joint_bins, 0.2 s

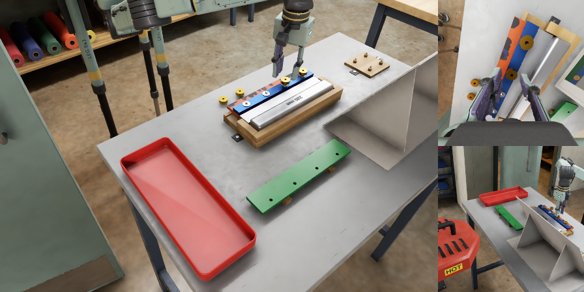R joints 4 117 -90 65 -65 102 120, 733 310 91, -1 -1 -100, 84 54 -1, 36. Torso joints 568. Base. Camera 1336 -186 603, -62 30 -73, 45 89 -1

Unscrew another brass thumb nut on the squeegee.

128 131 118 131 136 119 211 76 128 128 128 128
